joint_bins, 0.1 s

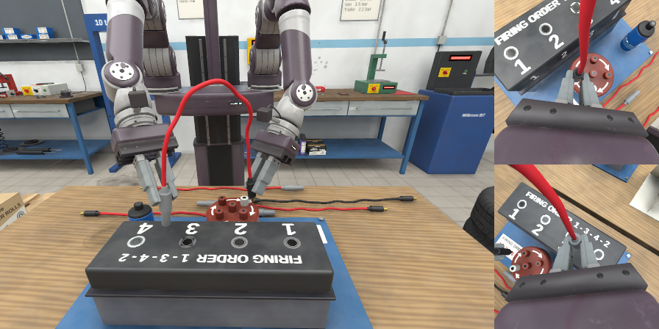R joints -3 33 42 62 76 17 78, 648 -93 216, 57 31 -76, 56 -83 8, 19. L joints 0 42 25 88 91 31 38, 558 77 169, 37 -51 -78, -83 -55 -4, 16. Torso joints 851. Base. Camera 1010 9 425, -91 10 -41, 12 99 -1

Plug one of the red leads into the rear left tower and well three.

127 135 124 122 129 133 130 0 128 133 126 123 125 134 131 0 128 128 128 128
